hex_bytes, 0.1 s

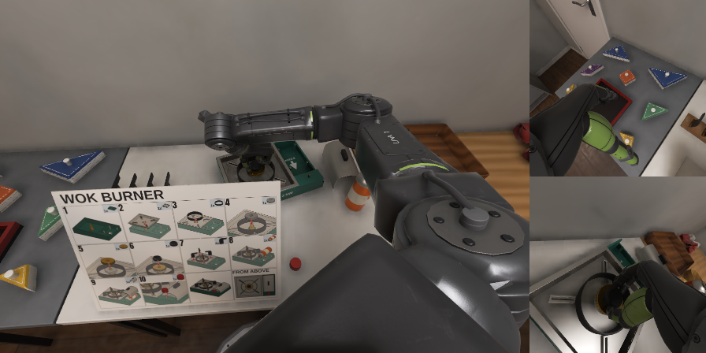R -27 524 472, -1 100 1, 75 0 66, 28, tips 14 25 124, 23 69 125, 6 68 125, -10 43 56, -22 42 50. L -614 293 207, 35 91 21, 88 -25 -40, 96, tips 15 12 123, 21 -106 124, 4 -106 125, -13 -107 122, -28 -104 102. Base. Head -36 51. Camera 614, 0 78 63, 100 0 0

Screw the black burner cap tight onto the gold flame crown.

800800800800800800D967DA74D83380D86781A80084D81A800800800800800800800800800800800800000800800800800800800800800800800800800800800800800800800800800
